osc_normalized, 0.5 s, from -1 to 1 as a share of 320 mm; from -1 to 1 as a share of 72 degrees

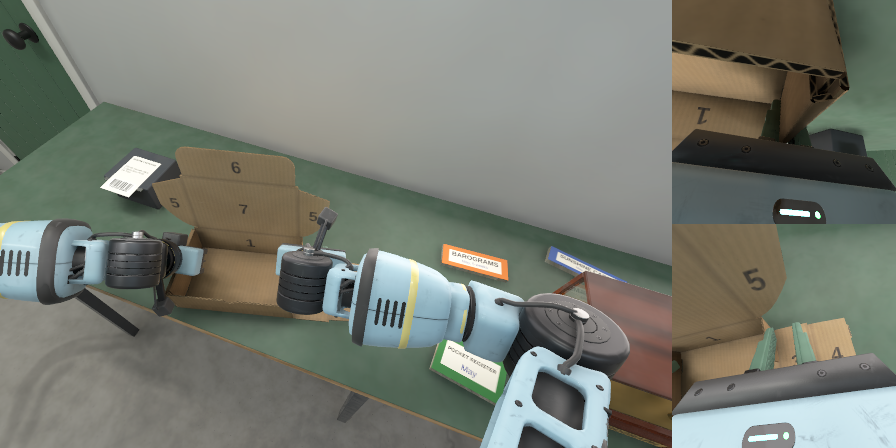R 473 -190 952, 68 -5 -73, -8 -100 -1, 24. L 488 73 891, 57 -2 -82, 10 99 5, 11. Base. Camera 138 -201 1500, 59 -4 -80, 2 -100 6

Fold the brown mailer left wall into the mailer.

[-0.070, -0.328, -0.079, 0.026, 0.394, 0.001, 1.00, 0.001, 0.003, -0.051, 0.000, 0.000, 0.000, 0.85, 0.000, 0.000, 0.000]
